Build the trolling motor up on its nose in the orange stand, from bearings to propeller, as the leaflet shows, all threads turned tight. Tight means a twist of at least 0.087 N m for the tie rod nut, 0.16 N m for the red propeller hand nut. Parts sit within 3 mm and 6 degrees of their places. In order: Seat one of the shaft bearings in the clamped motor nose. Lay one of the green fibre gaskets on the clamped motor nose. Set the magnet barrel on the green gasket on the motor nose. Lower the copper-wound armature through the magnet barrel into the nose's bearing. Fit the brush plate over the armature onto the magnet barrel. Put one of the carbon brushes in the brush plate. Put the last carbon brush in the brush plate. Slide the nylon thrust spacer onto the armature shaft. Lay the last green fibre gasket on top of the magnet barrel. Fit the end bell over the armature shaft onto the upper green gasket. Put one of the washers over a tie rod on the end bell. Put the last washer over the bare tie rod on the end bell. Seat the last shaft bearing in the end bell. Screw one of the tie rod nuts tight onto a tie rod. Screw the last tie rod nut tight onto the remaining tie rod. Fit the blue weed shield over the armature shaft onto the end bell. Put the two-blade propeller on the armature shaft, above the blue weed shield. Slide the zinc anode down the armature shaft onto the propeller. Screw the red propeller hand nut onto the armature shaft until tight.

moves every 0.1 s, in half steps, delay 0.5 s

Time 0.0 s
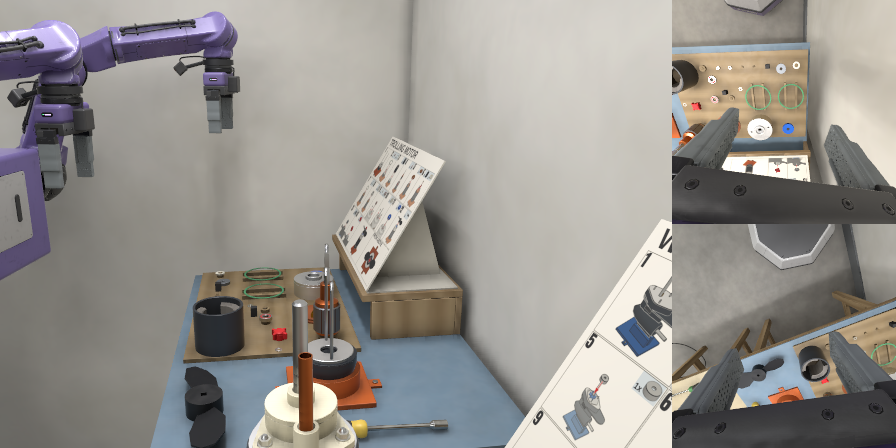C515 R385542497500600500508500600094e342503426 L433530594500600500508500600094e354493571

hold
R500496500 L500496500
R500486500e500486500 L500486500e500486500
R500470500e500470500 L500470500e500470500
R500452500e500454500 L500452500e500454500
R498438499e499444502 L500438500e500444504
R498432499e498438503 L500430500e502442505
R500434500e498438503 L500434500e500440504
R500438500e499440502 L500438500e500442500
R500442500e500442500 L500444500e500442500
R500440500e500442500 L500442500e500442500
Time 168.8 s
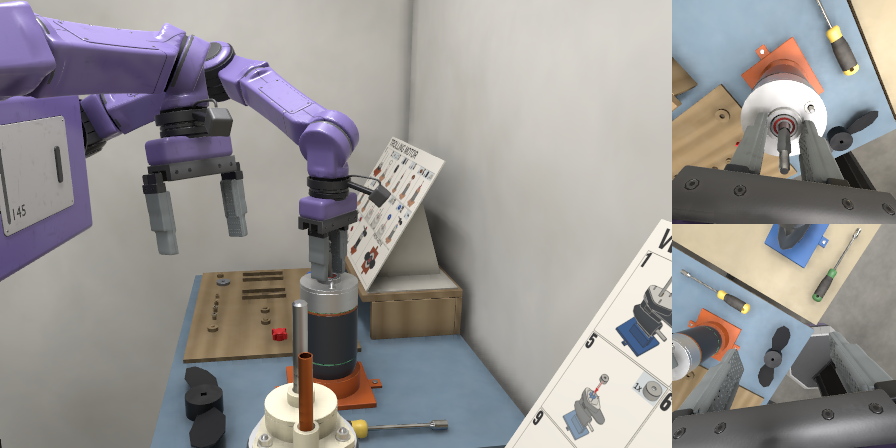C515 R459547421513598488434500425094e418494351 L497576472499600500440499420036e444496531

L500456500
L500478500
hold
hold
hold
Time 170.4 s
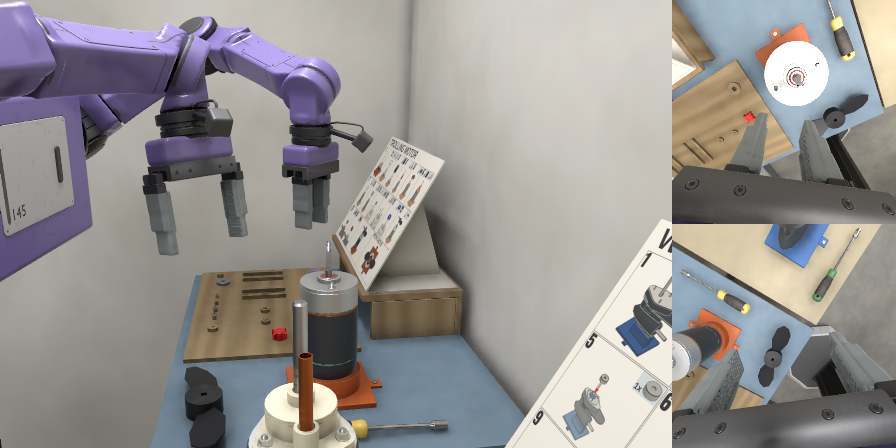C515 R459547421513598488434500425094e418494351 L487558483500600500451500413036e433484547

L416594584500468500500e454530573
L418594585500470500500
L418592585500470500500
L418592585500470500500
L416592584500470500500
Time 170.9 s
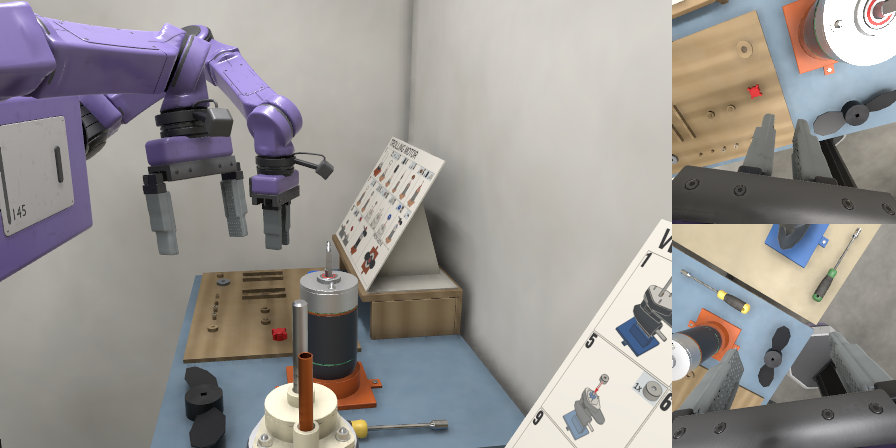C515 R459547421513598488434500425094e418494351 L472573499500600500468500405022e427487562

L416592584500470500500
L416592584500470500500
L419592583502470501500
L422588578502470501500
L437572563502476501500
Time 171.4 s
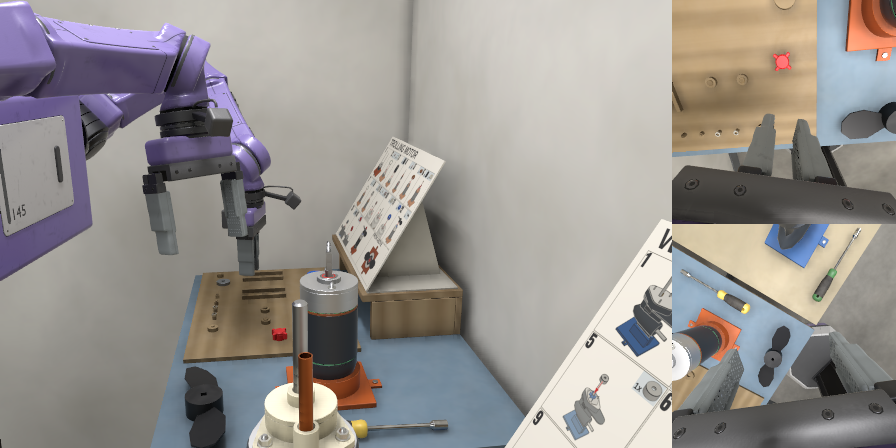C515 R459547421513598488434500425094e418494351 L455594517500600500491500400022e415496579

L453552547502482501500
L472532530
hold
L493508508
hold
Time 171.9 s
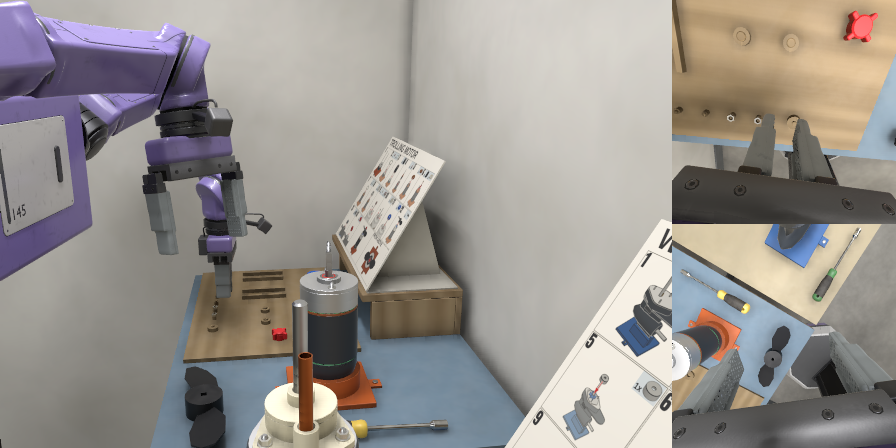C515 R459547421513598488434500425094e418494351 L441610532500600499509499400022e402506589

hold
hold
hold
L500510500
L500522500501502498500
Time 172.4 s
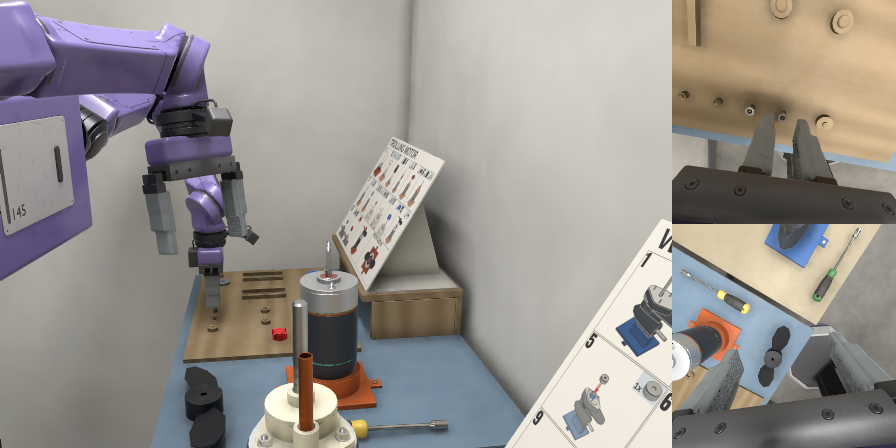C515 R459547421513598488434500425094e418494351 L435617538500600500517500402022e396510592

L499534502501504498500
L501536503
L500528500500504500500
hold
hold
L500500500500500500492
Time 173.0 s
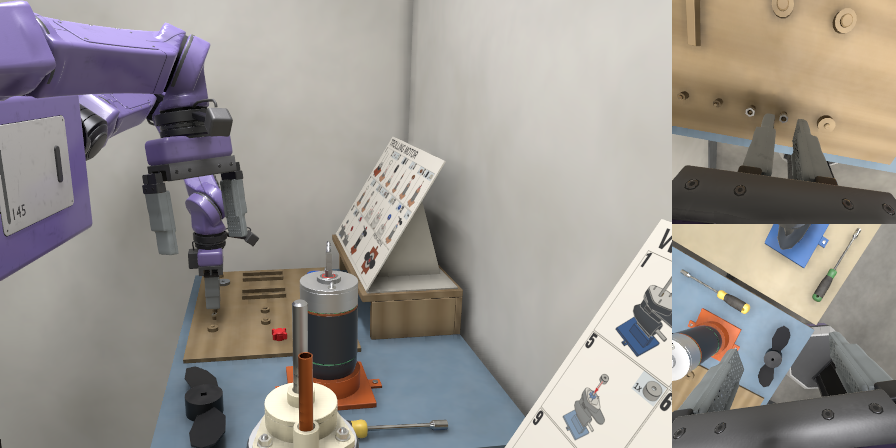C515 R459547421513598488434500425094e418494351 L434618538499600500517500401022e396511592

hold
hold
L500500500500500500494
hold
L500500500500500500496
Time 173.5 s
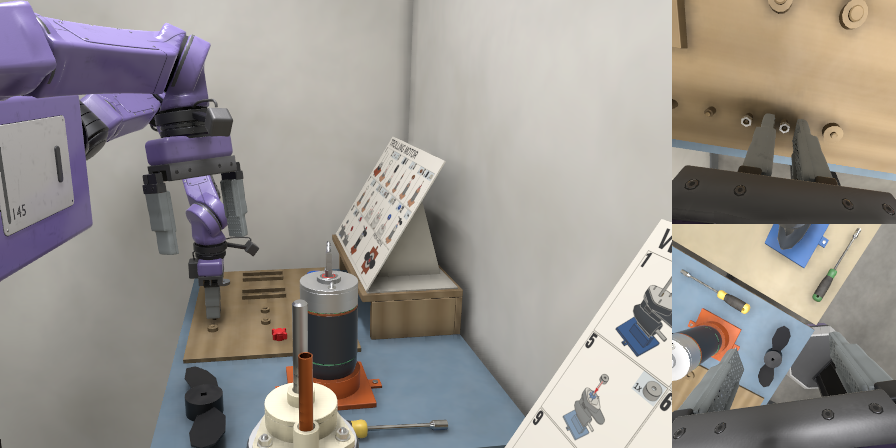C515 R459547421513598488434500425094e418494351 L435623539500600500515500401022e399514592

hold
hold
hold
hold
L503484495
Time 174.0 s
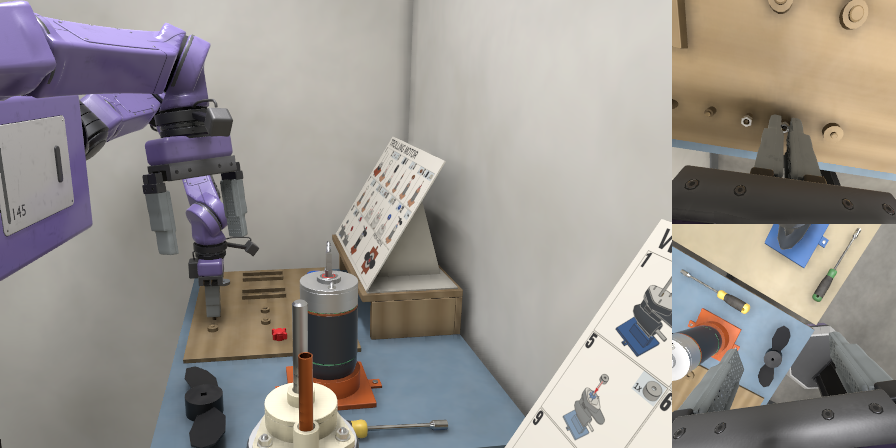C515 R459547421513598488434500425094e418494351 L435623539500600500515500401009e399514592

L509470489
L526452471501502498500
L543440453501504498500
L554434436500506500500
L559432428
L561432424497506501500
L561432424498506499500
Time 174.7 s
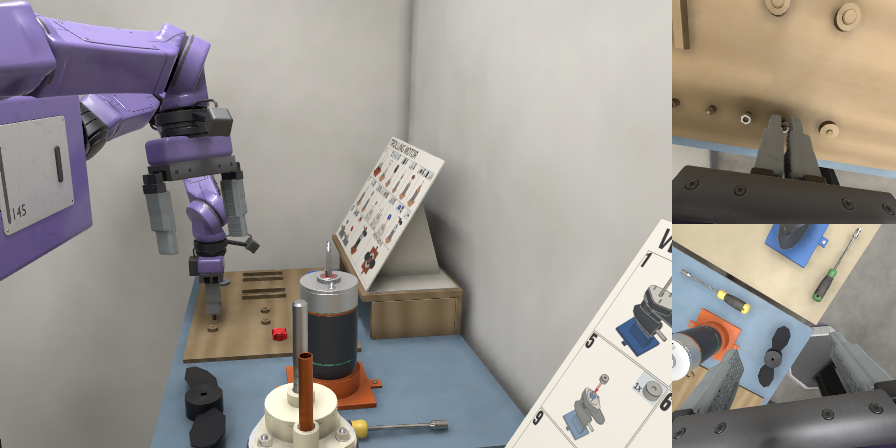C515 R459547421513598488434500425094e418494351 L436620537500600500515500401009e399513591

L561432424498506499500
L559432423500506500500
L562432422
L562432422499506502500
L561432424
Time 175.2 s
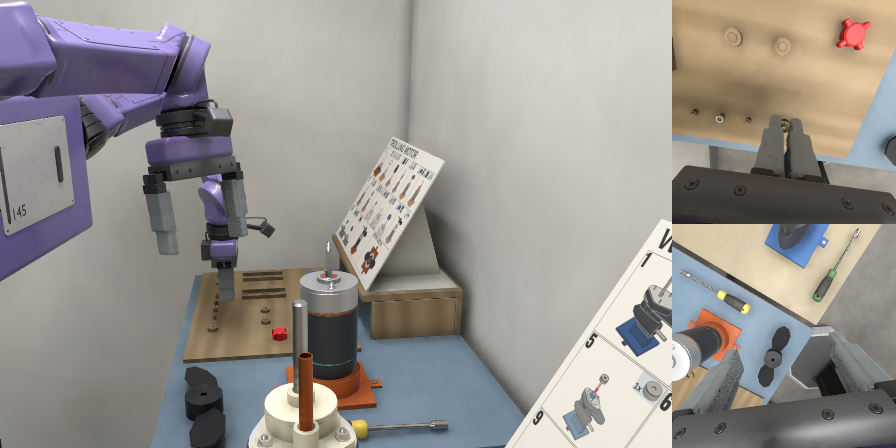C515 R459547421513598488434500425094e418494351 L446608526500600501512501401009e409506586

L561430424498506499500
L558432425498506499500
L559432423498506499500
L561432424
L561432424500504500500
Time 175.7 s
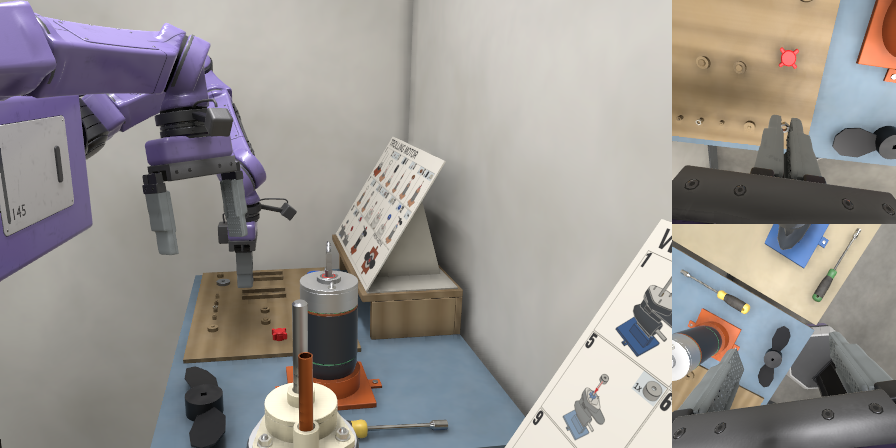C515 R459547421513598488434500425094e418494351 L459593509500600501508501400009e423497572

L561432424500506500500
L561432424
L561432424498506499500
L560432426498506499500
L560432426498506499500
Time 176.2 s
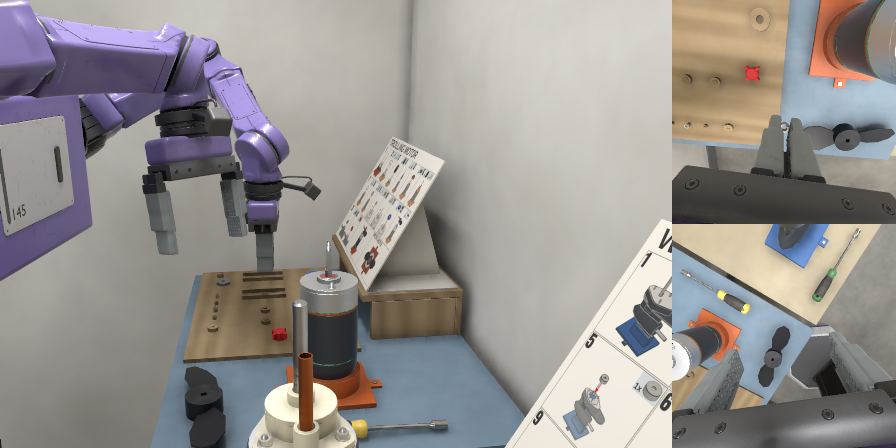C515 R459547421513598488434500425094e418494351 L471580495500600501505501400009e431491560

L560432426500506500500
L563432425
L560436426500506500500
L557468431500506500500
L548506440498508499500
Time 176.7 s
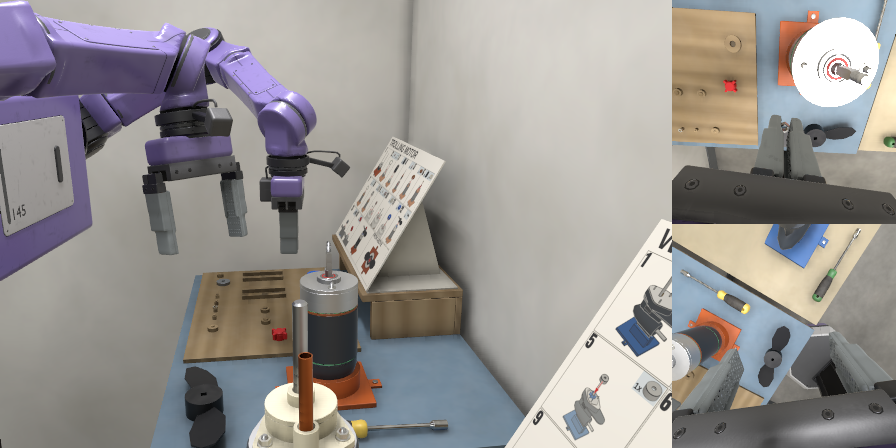C515 R459547421513598488434500425094e418494351 L483567480500600500500500400009e436488546

L534554460
L519582479499506497500
L507586495
L500572500
L499546502500502500500
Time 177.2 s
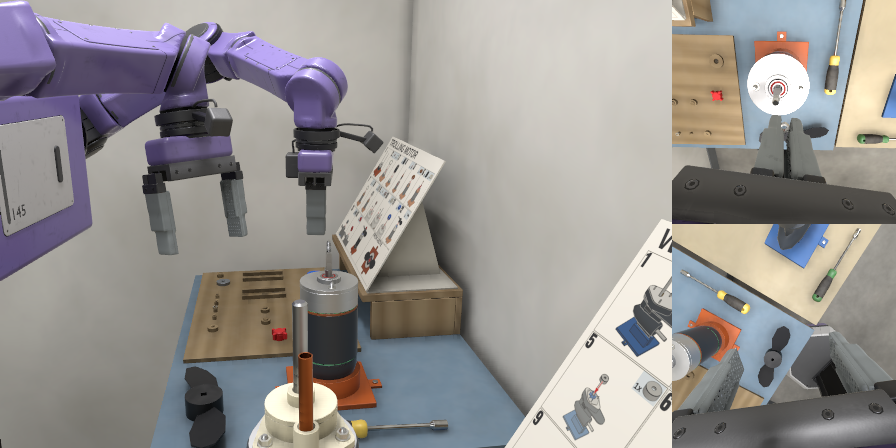C515 R459547421513598488434500425094e418494351 L493557467499600501497501400009e440487532

L500526500
L500512500
hold
hold
hold
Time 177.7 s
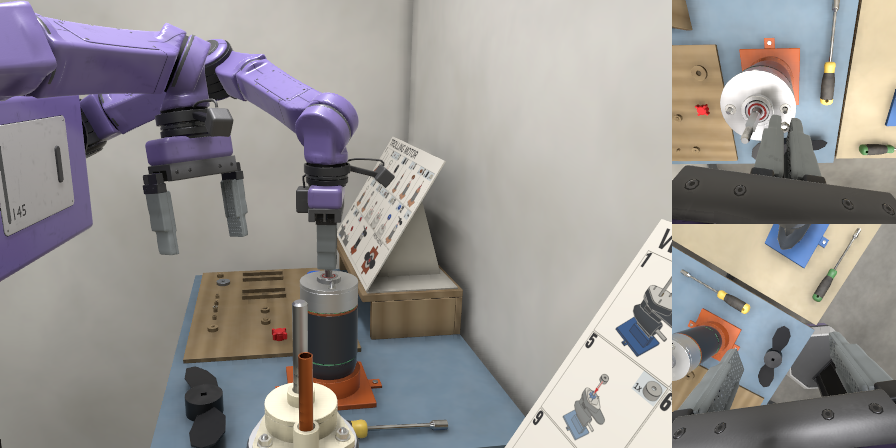C515 R459547421513598488434500425094e418494351 L497570464500600501494501400009e444495526

hold
L504504500
L509508500
L510512499499500497500
L507514499
L504514500
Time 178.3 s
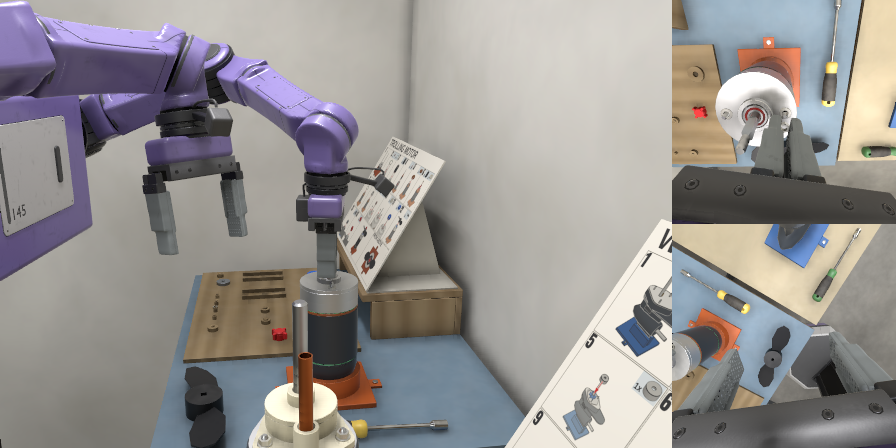C515 R459547421513598488434500425094e418494351 L496573464500600501493501400009e445497526

L502512501
hold
hold
L500502500
hold
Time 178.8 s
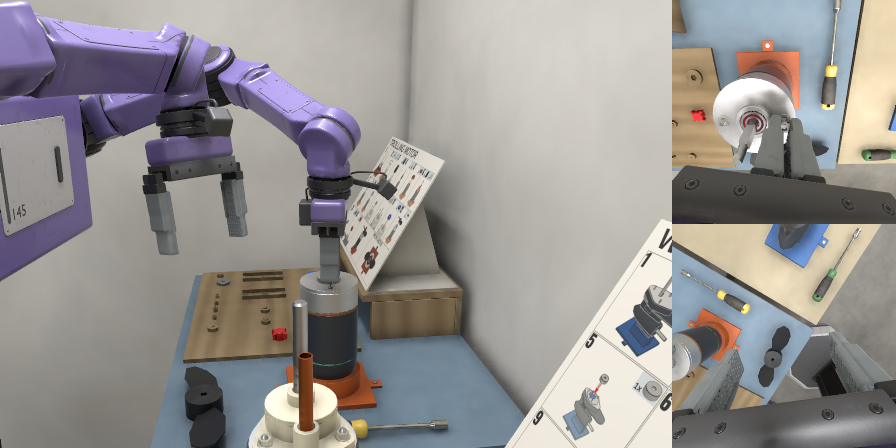C515 R459547421513598488434500425094e418494351 L498575463501600500493500400009e445498525

hold
L500500500500546500500
L500500500502592501500
L500500500502630501500
L500500500500644500500
L498500499500650500500
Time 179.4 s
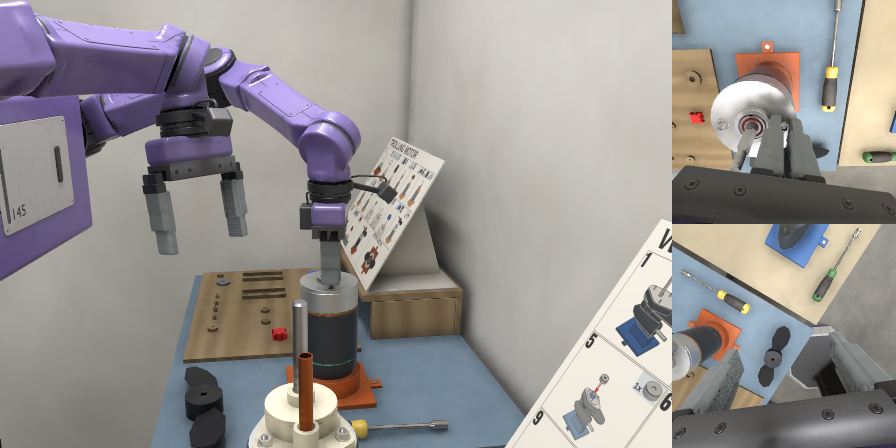C515 R459547421513598488434500425094e418494351 L498576464501600500493500400009e445499525

L498500499500652500500
L498500499502652501500
L498500499501652503500
L498500499501650503500
L497500498499652502500e500500500
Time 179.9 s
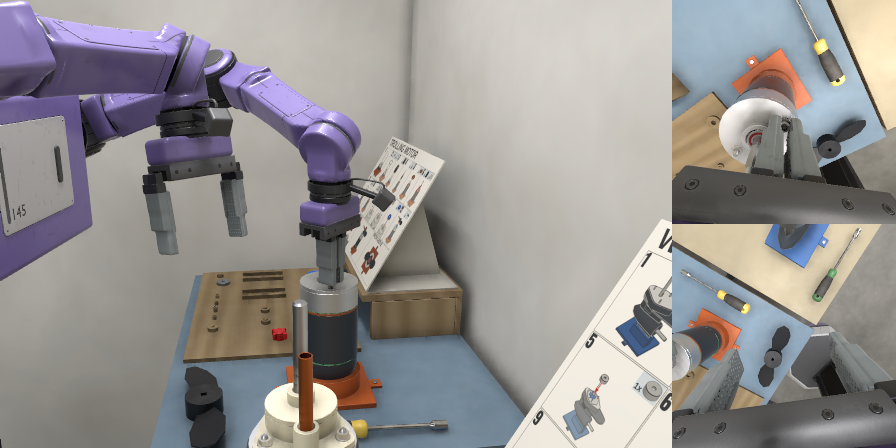C515 R459547421513598488434500425094e418494351 L498576464501600500426501432009e446499526

L497500498500652500500
L497500498500644500500
L497500498502606501500
L497500498501562503500
hold
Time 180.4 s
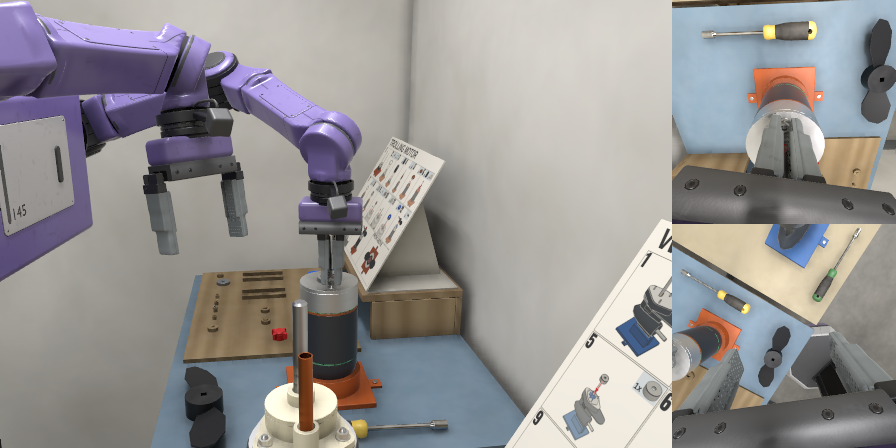C515 R460547421513598488434500425094e418494351 L498576464501600500404501528009e446500526

hold
hold
hold
L497500498500500500510
L497500498500500500505
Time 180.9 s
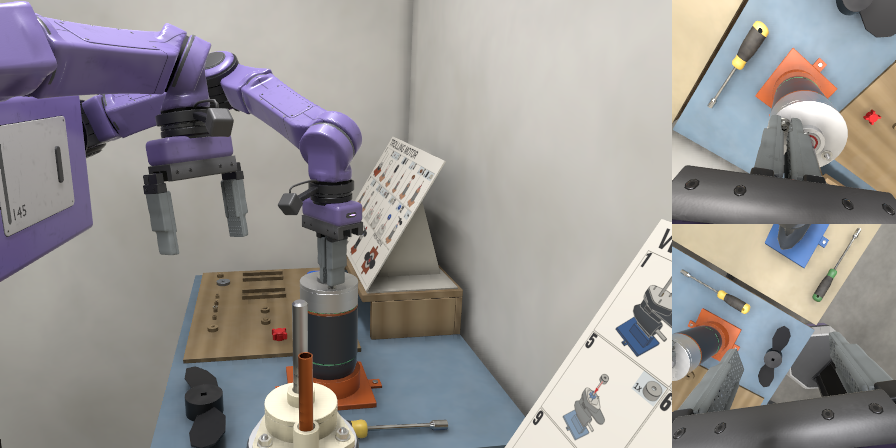C515 R460547421513598488434500425094e418494351 L499576464501600500441500581009e446500526

hold
hold
L500500500500490500500
L498500499500452500500
L497498496500408500500
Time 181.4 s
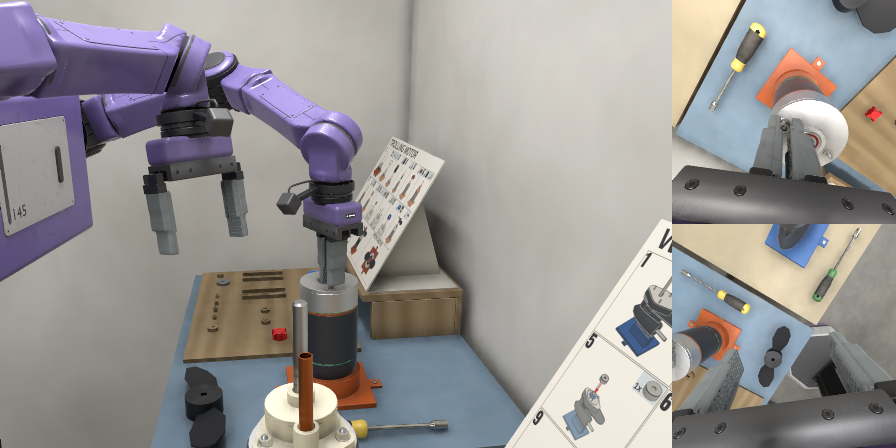C515 R459547421513598488434500425094e418494351 L498576463500600500443500582014e446500526

L498498492500372500500
L500498491498354499500
L503502490498348499500
L507506492498344499500
L510508494500344500500e500502484
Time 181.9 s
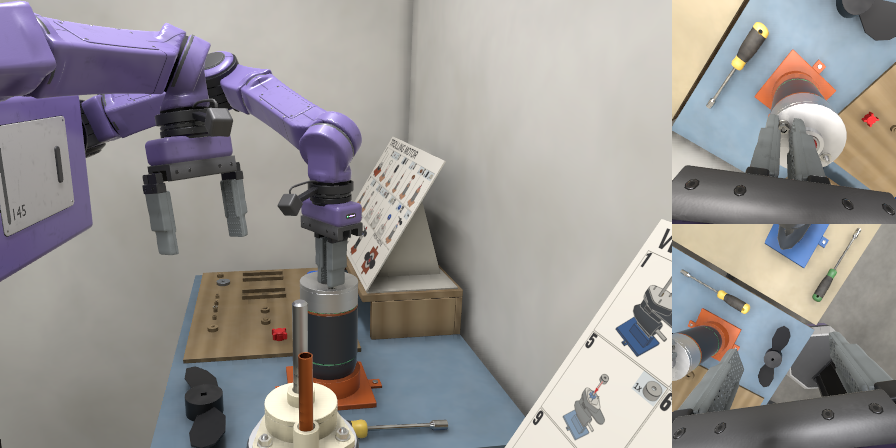C515 R459547421513598488434500425094e418494351 L498576463500600500434500575014e446500526

L513508498500344500500e501502482
L512506502500346500500e499500490
L510504506498352499500e499498497
L505502507498392499500e500496500
L503500506500444500494e499498502
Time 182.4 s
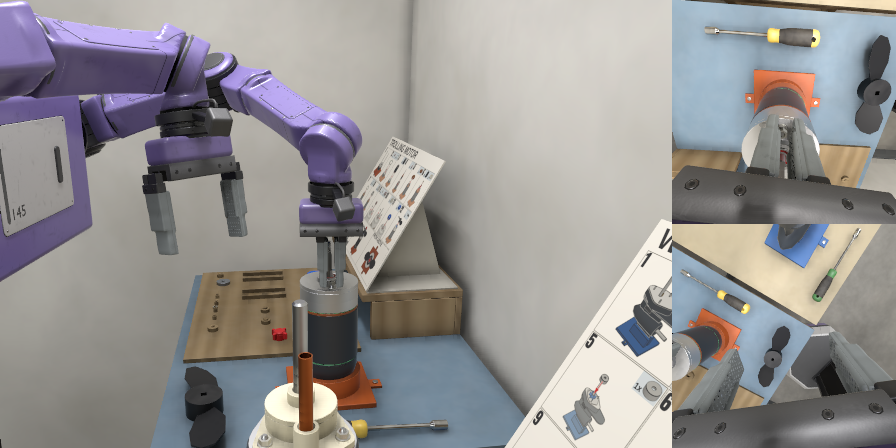C515 R459547421513598488434500425094e418494351 L499577462500600500403500477014e446501524

L500500500500518500500
L495498493500578500500
L493498492500620500500
L491498492500640500497
L488498493500646500506
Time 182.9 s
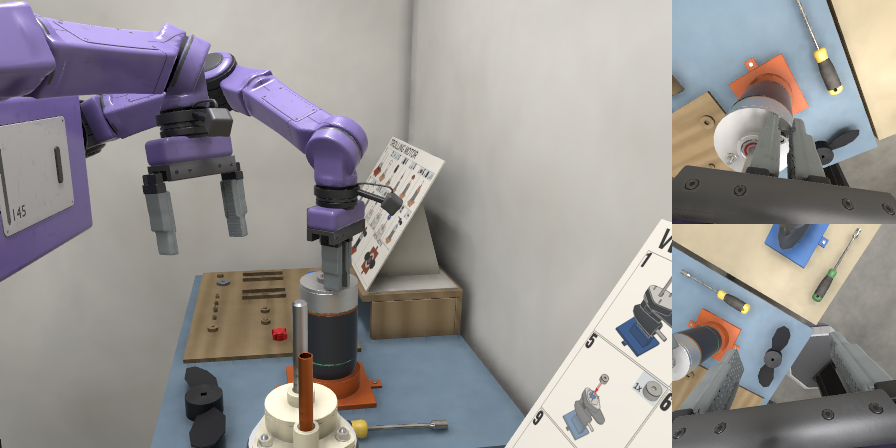C515 R459547421513598488434500425094e418494351 L500577462500600500452500412014e446501522

L487498495500646500500
L485498498500646500500
L486498501500646500500
L486498504502648501500
L486498504502640501500
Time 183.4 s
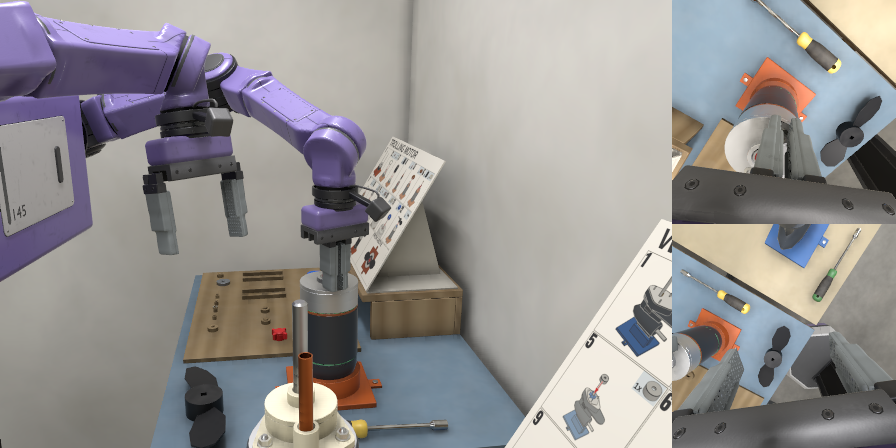C515 R459547421513598488434500425094e418494351 L499578461500600500408500461010e446501523

L491498504502604501500
L495498502500552500510
L499498497499480502505
L503498495499420502500e500496488
L507500495500380500500
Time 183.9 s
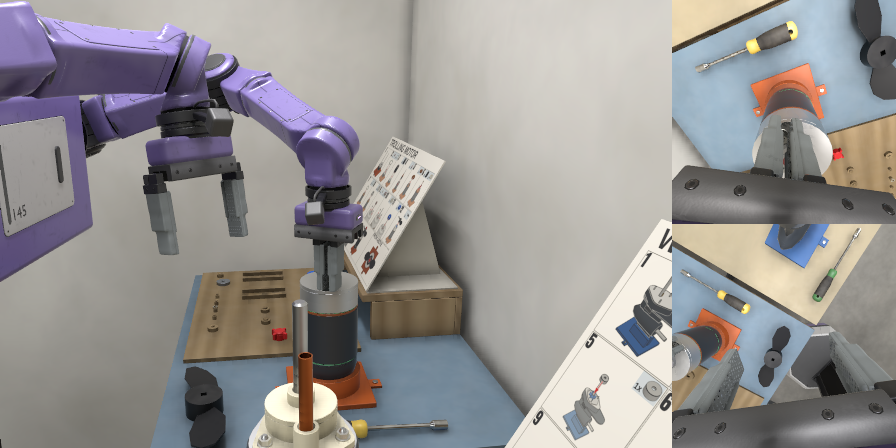C515 R460547421513598488434500425094e418494351 L497578461501600500412501548010e446501525

L511502497500362500500
L513500498500356500500
L513500501500352500500
L512500502500352500500
L510500506500352500500
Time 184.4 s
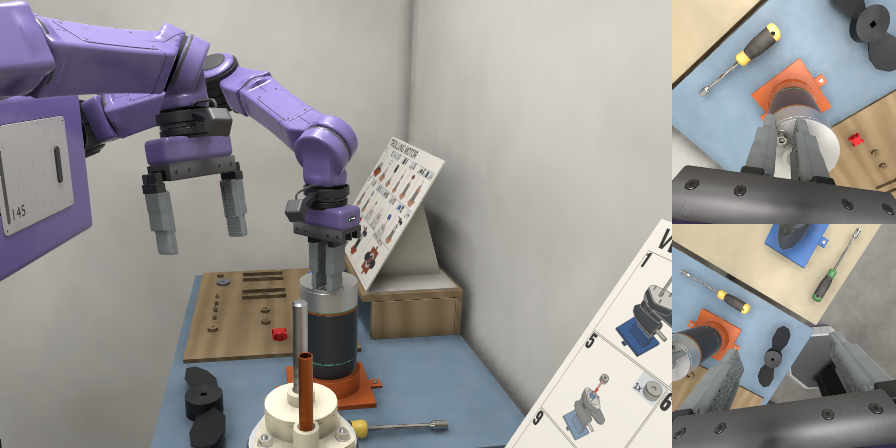C515 R459547421513598488434500425094e418494351 L497577461500600500413500548020e446501524

L511500509498354499500
L508500509498360499500
L507500508500396500500
L503500504500446500493
L499500497500520500500
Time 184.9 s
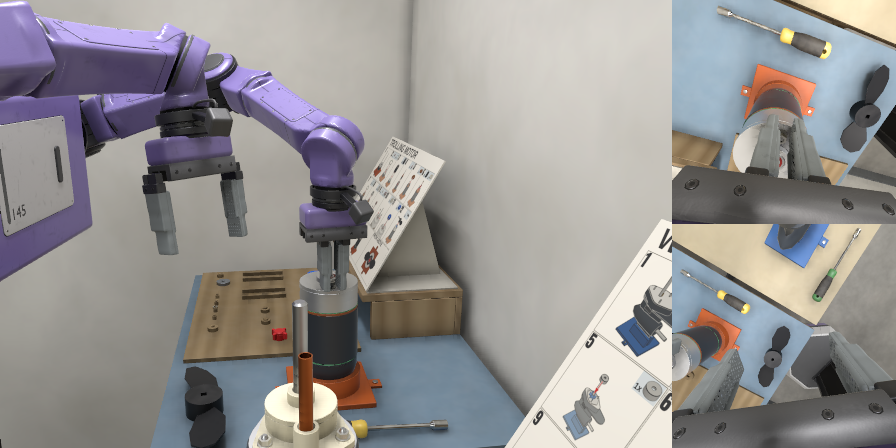C515 R459547421513598488434500425094e418494351 L499577461500600500407500463015e446501523

L495500493501580498500
L492500491500622500500
L489500491500640500500
L488500493500646500500e497494501
L487500495500646500500
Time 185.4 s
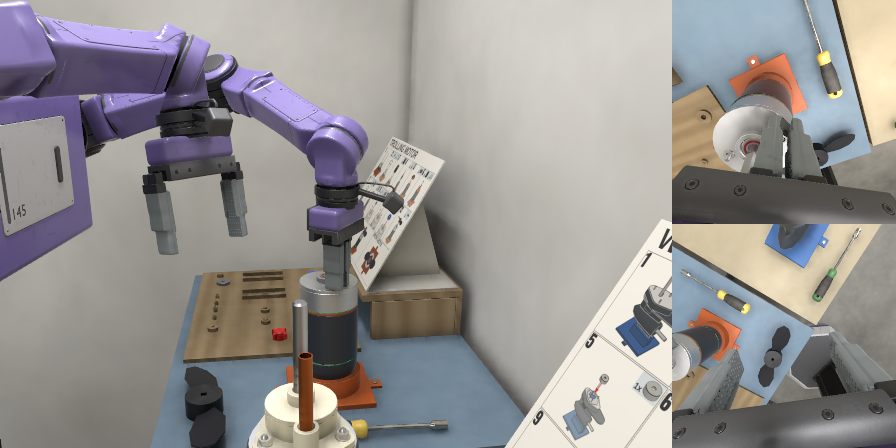C515 R459547421513598488434500425094e418494351 L501577462500600500455500411010e446501523

L485500498500646500500
L486500501502646501500
L486498504502648501500
L488498505502640501500
L491498504499604502500
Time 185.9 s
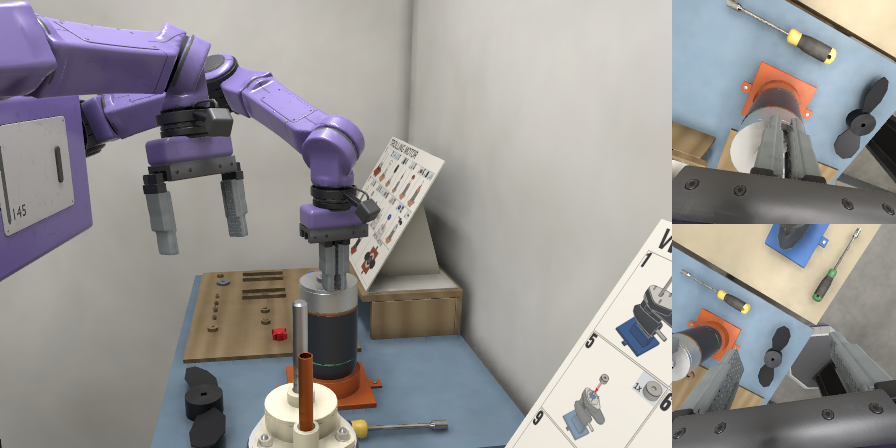C515 R459547421513598488434500425094e418494351 L499577461501600500402501480009e446501523

L495498502499552502505
L499498497499480502500
L505498496500420500500
L507500495500380500500
L511500497500360500500
